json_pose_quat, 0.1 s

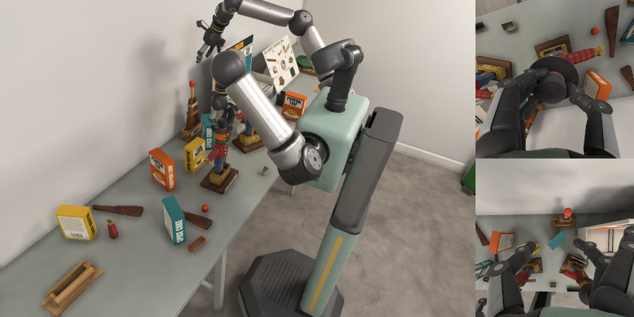R 713 -224 484, 42 3 -91, 4 -100 -2, 62, tips 0 -41 145, 23 102 129, 0 39 147, -23 102 129. L 484 -6 322, 0 0 -100, 33 95 -1, 34, tips 0 23 144, 23 -17 145, 0 -29 146, -23 -16 144. Base. Camera -85 1009 1095, 33 -70 -63, -88 -47 6
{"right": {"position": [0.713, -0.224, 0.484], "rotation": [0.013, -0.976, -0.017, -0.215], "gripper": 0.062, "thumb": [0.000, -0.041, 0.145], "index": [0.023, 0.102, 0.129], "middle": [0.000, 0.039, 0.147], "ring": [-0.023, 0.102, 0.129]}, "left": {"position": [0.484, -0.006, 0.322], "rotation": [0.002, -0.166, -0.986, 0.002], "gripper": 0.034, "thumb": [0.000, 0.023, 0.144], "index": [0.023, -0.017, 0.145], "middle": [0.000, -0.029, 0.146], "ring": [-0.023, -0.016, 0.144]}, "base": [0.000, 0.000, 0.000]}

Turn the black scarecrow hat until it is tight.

{"right": {"position": [0.713, -0.225, 0.483], "ring": [-0.023, 0.102, 0.130]}, "left": {"position": [0.485, -0.007, 0.315], "rotation": [0.003, -0.355, -0.935, 0.002], "gripper": 0.020, "thumb": [0.000, 0.002, 0.136], "index": [0.023, -0.012, 0.143], "middle": [0.000, -0.008, 0.141], "ring": [-0.023, -0.012, 0.143]}}
